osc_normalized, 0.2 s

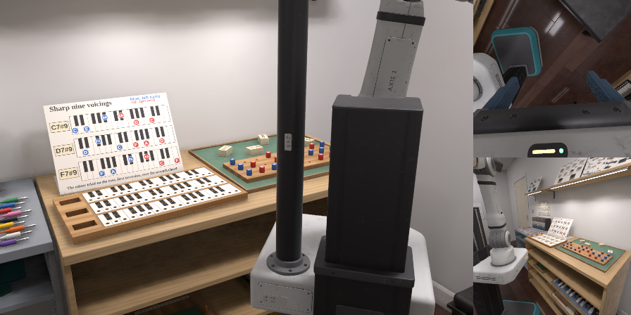R 165 -379 276, 0 0 -100, 0 -100 0, 110. Base. Camera -896 -2 586, 90 29 -33, 30 -96 -2

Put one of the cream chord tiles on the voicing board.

[0.003, 0.001, 0.000, 0.000, 0.000, 0.000, -1.00, 0.096, 0.012, 0.120]
